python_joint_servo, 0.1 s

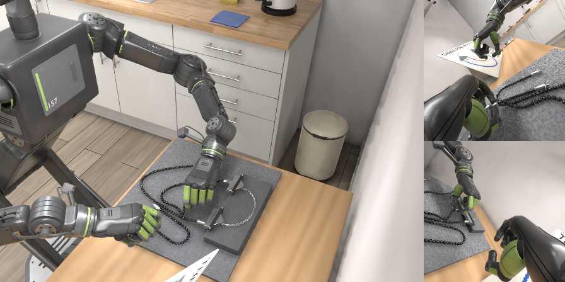R joints 27 67 -31 117 68 -30 -7, 509 -232 96, 47 22 -86, 63 60 50, 9, tips 17 29 106, 18 64 108, 6 43 74, -10 40 66, -21 39 60. L joints 68 21 -77 73 118 -42 -61, 531 -72 35, 6 -42 -90, -6 90 -43, 0, tips 18 -35 106, 19 -54 108, 7 -45 63, -10 -43 56, -22 -42 51. Torso joints 407. Base. Camera 851 -666 830, -32 70 -64, 90 43 2
right.servo_j([0.465, 1.171, -0.539, 2.039, 1.191, -0.519, -0.114])
right.gripper.move(0.009)
right.move_thumb(0.017, 0.029, 0.106)
right.move_index(0.018, 0.064, 0.108)
right.move_middle(0.006, 0.043, 0.074)
right.move_ring(-0.010, 0.040, 0.066)
right.move_little(-0.021, 0.039, 0.060)
left.servo_j([1.183, 0.373, -1.347, 1.271, 2.063, -0.735, -1.058])
left.gripper.move(0.000)
left.move_thumb(0.018, -0.035, 0.106)
left.move_index(0.019, -0.054, 0.108)
left.move_middle(0.007, -0.045, 0.063)
left.move_ring(-0.010, -0.043, 0.056)
left.move_little(-0.022, -0.042, 0.051)
torso.move(0.407)
base.move(0.000, 0.000, 0.000)

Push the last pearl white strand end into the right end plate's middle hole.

right.servo_j([0.462, 1.172, -0.540, 2.039, 1.192, -0.516, -0.115])
right.gripper.move(0.010)
right.move_thumb(0.018, 0.029, 0.106)
left.servo_j([1.091, 0.275, -1.202, 1.033, 2.212, -0.906, -1.361])
left.move_thumb(0.019, -0.048, 0.099)
left.move_index(0.022, -0.039, 0.097)
left.move_middle(0.007, -0.044, 0.063)
left.move_ring(-0.011, -0.043, 0.056)
left.move_little(-0.021, -0.041, 0.051)
